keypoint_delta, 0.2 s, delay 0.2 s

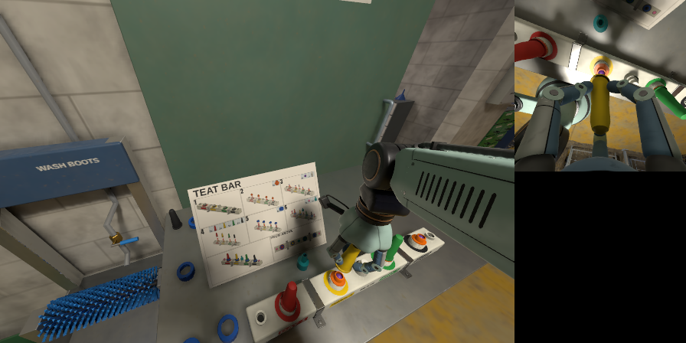R 212 393 217, 0 100 0, 98 0 20, 25, tips 0 -21 146, 17 10 147, -18 10 147. Base. Camera 574, 0 56 83, 100 0 0

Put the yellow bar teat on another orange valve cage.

R501505500516499502487499496t500502500i497498499m503498499
